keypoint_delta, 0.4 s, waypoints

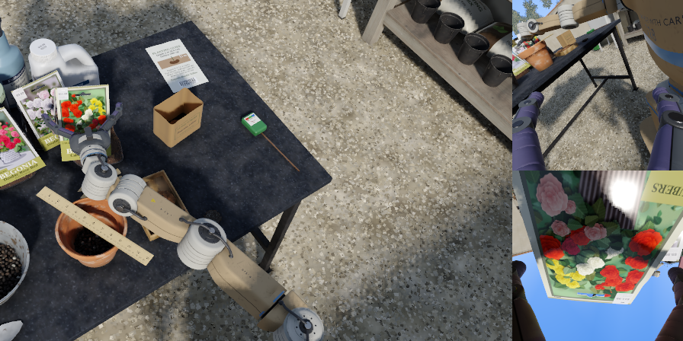R -256 1078 847, -33 13 93, -94 -1 -33, 126, tips 0 -89 137, 0 89 137. L 22 1227 -33, 18 15 97, 89 40 -23, 126, tips 0 75 146, 0 -74 147. Camera 1260, 14 82 55, 99 -17 0

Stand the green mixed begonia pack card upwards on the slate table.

R499502504498498501499498500t500499499i500500500 L500500500500500500500500500
